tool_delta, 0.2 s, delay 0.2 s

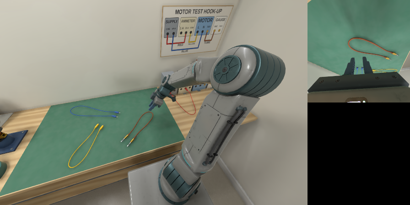R -21 505 478, -49 87 2, -3 0 -100, 24. Base. Camera 610, 0 70 72, 100 0 0

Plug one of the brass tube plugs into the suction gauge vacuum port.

R444575535470500448500 B500500500
